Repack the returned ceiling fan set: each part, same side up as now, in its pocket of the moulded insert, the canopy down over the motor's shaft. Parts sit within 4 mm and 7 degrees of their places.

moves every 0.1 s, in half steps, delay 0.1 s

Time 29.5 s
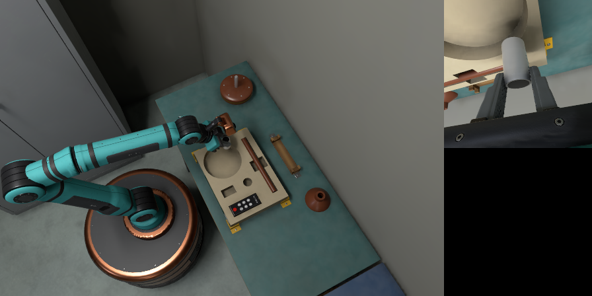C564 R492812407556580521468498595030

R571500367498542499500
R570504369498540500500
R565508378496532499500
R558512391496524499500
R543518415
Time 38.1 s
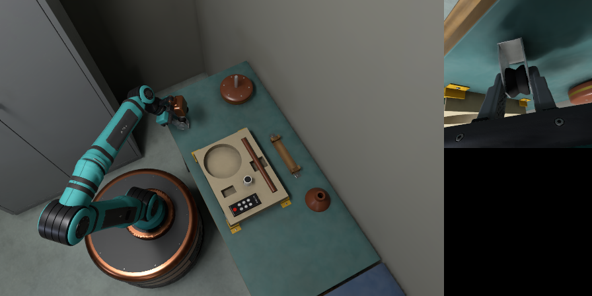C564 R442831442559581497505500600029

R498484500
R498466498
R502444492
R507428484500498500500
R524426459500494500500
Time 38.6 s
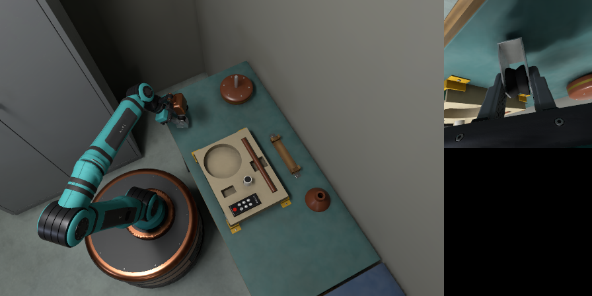C564 R443825442558581497505500600029

R539434436500488498500
R551452418500484498500
R552468411500482498500
R553480412500482498500
R549488418500484498500
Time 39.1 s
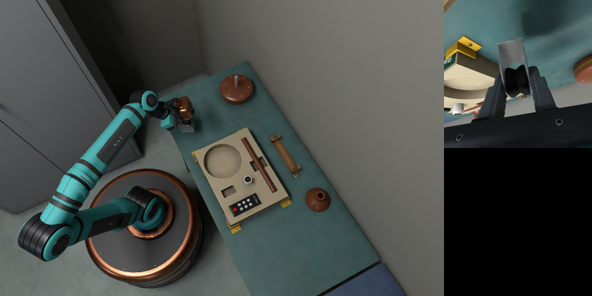C564 R452815428558581503495500600029

R547494425500486498500
R544496427500486498500
R544498430500486498500
R543498433500486498500
R542498435498486498500
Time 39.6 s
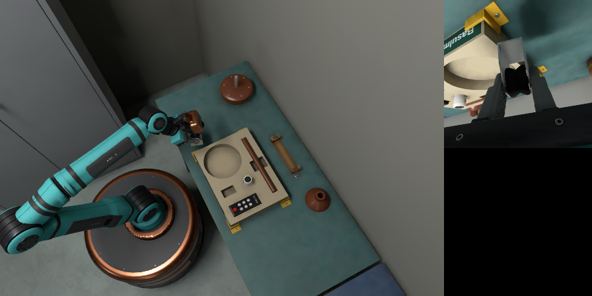C564 R461814413557581510484499599029

R541498436498488498500
R541498435498488498500
R541500433500488498500
R542500434500486498500
R544500433499486498500
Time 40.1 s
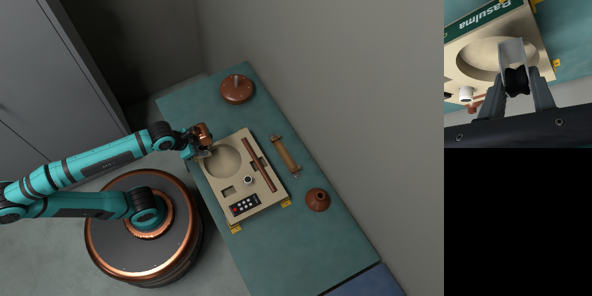C564 R470814399557581516475499597029

R544498431498486499500
R544498430498486499500
R544500428500486500500
R548502423500486500500
R552502417500486500500
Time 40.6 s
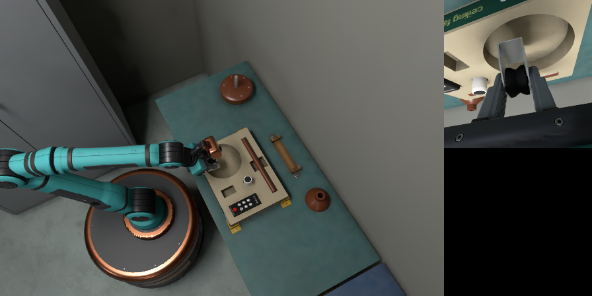C564 R479814385555581522464499593029

R556502413498486499500
R558508407498486499500
R555514411498490499500
R543520427
R528520452
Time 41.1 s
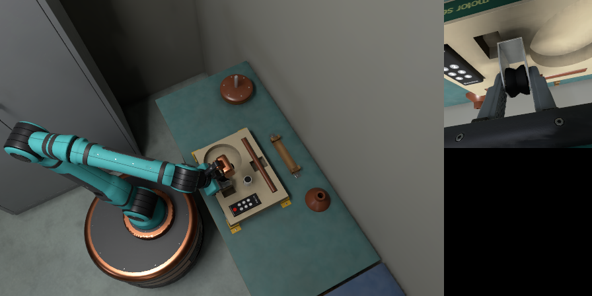C564 R490815367553581527455500590029

R513514475
hold
hold
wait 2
R500502500
R498506499500498500500
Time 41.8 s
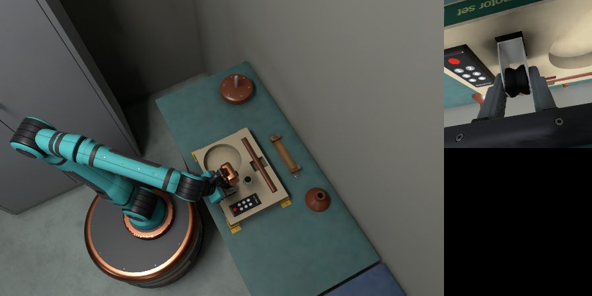C564 R493818363553581526455500589029

R498510499
R498512499
R498512499
R498512499
R498512499
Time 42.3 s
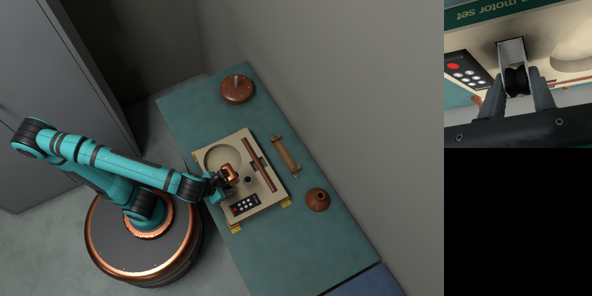C564 R493820363552581527455500589029

R498514499
R498514499
R498512499
R498512499
R498512499
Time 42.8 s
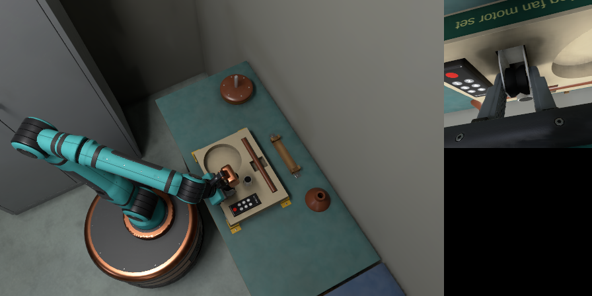C564 R493824363552581527455500589029

R498512499
R498512499
hold
hold
R498498499
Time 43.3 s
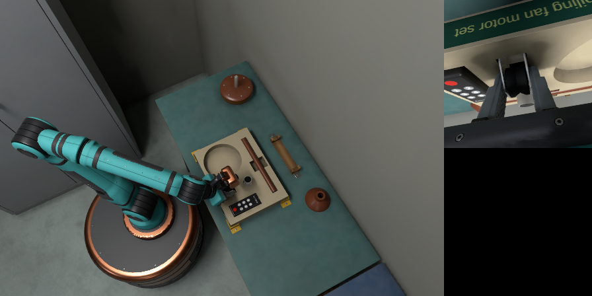C564 R493826363552581527455500589029

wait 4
R498498499500500500518
hold
hold
hold
R496492498
R493480496
R486462493
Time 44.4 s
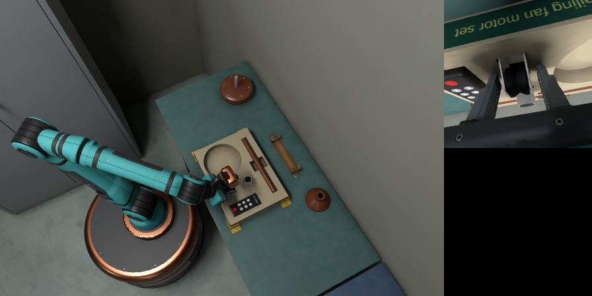C564 R493826363552581527455500589047

R479444489
R477434497
R480436517
R486446549500498500500
R493456584501496498500
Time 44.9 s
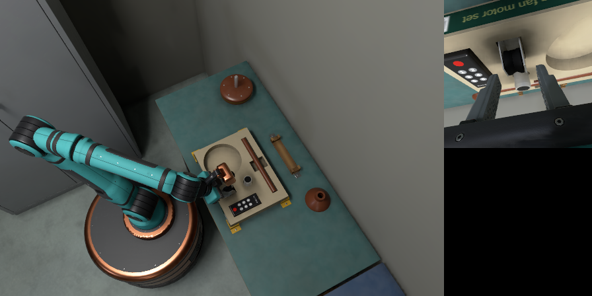C564 R489816363552581527455500589047

R499468612501494498500
R504478628501490498500
R508484635504488497500
R510488640504486497500
R510492641504486498500
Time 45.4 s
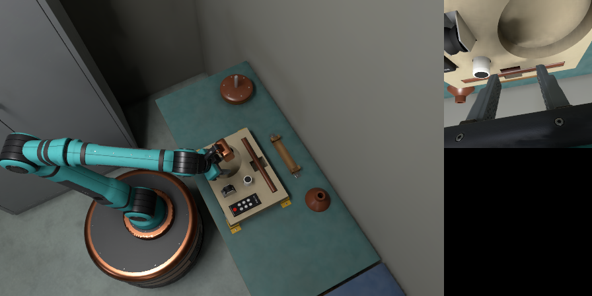C564 R489809384552581529451501587047

R511492643504486498500
R510494645504486498500
R510494644504486498500
R510494644505486496500
R512494644505486496500
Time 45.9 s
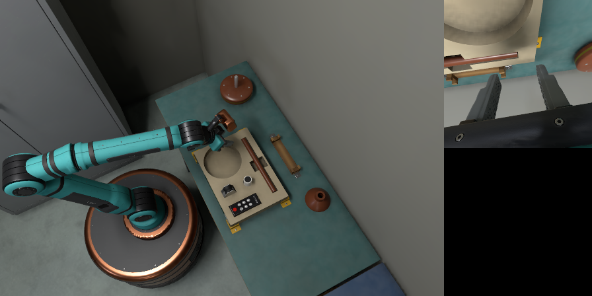C564 R491808413550580534443501582047

R511494646504484498500
R511492646504484498500
R509494644504486498500
R509494644504486498500
R509494644504486498500
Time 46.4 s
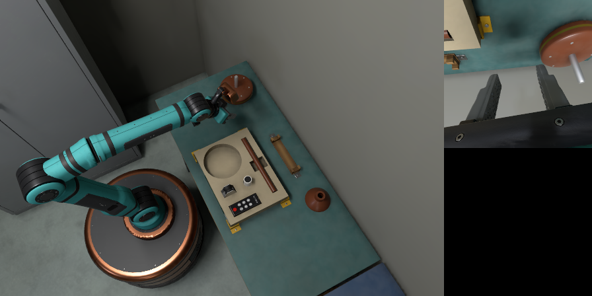C564 R494807443548578540435500576047

R511492642503486497500
R510494637503488497500
R509494627
R507496607503494500500
R504496581
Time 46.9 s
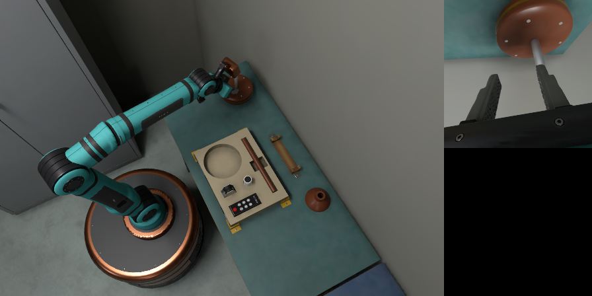C564 R496806472546577545429501571047

R503496551503498500500
R501496527
hold
hold
hold
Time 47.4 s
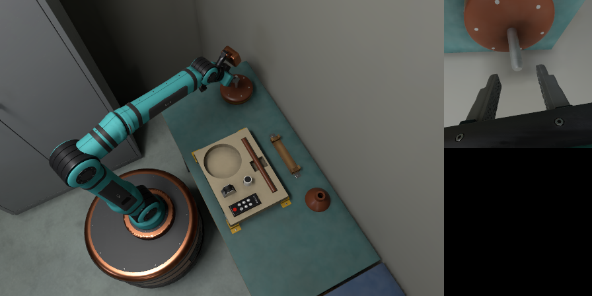C564 R497805483545577546428500570047

R504512501
R510528507
R517550514
R520564520
R518564519
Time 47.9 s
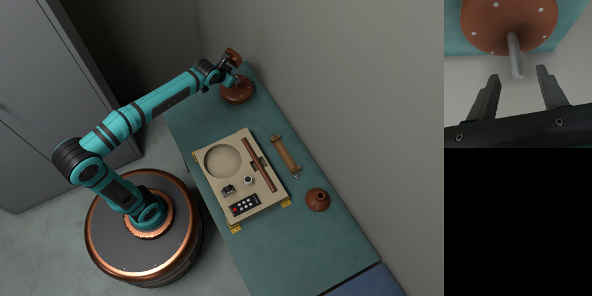C564 R499811485545576547428500570047

R515556516
R511540511
R508530509
R504518504
hold
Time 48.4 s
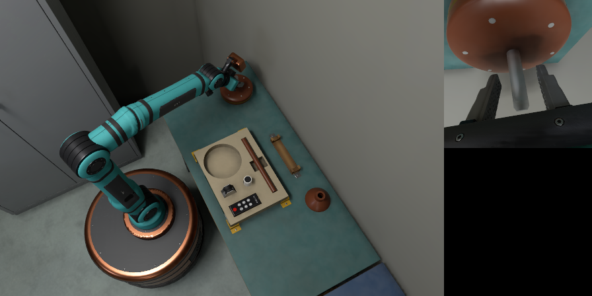C564 R502821488545576546428500570047

hold
hold
R499498499500500500460
R499498499500500500460
R499498499500500500463
hold
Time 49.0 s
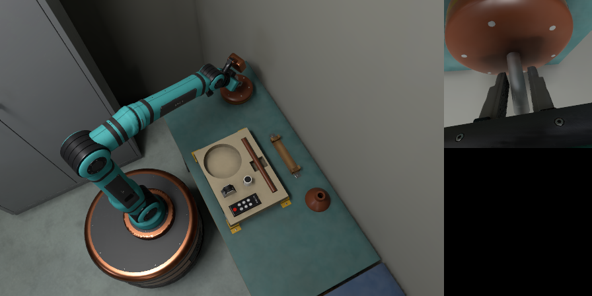C564 R503822488545576546428500570017

R499494499
R499482499
R499466499
R499440493
R495420480501502499500
R489408452503506497500
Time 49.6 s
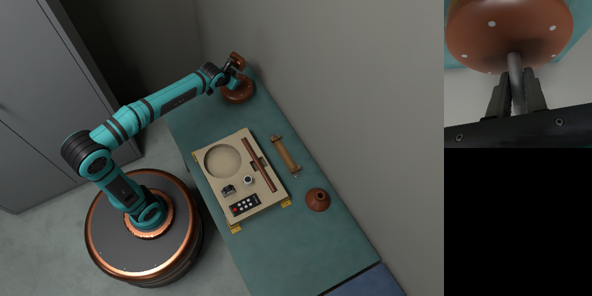C564 R503819488544577546428500570017

R485418422501512499500
R481436392501518499500
R478454373501524499500
R477472362501526499500
R476482359501526498500
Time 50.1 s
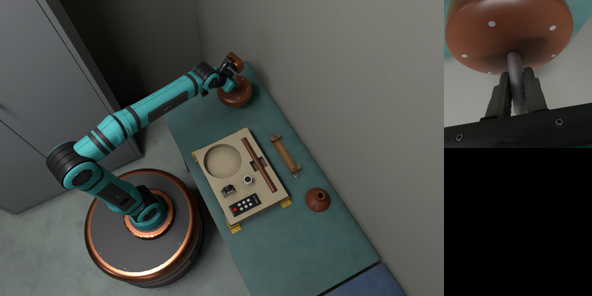C564 R500806473549577542435500576017

R476488356501528498500
R477490356501528498500
R475490355500528500500
R474490357500528500500
R473490356500528500500
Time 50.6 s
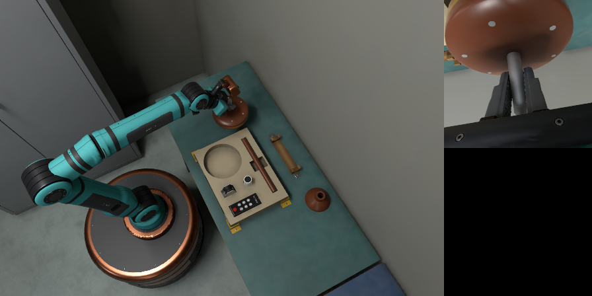C564 R496804446556576533449500586017

R475492357501528498500
R475492356501526498500
R475496359500526500500
R476498367500522500500
R477506380500516500500
